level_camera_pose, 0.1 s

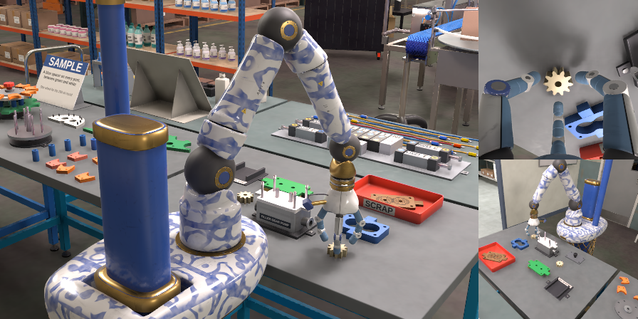R 256 747 1368, 0 100 0, 21 0 98, 61, tips 0 -39 146, 33 19 147, -34 20 147. Base. Camera 784, 0 36 93, 100 -1 0
R564687592500600500521500598061t500500500i500500500m500500500 B500500500

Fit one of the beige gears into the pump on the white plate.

R564690592500600500521500598061
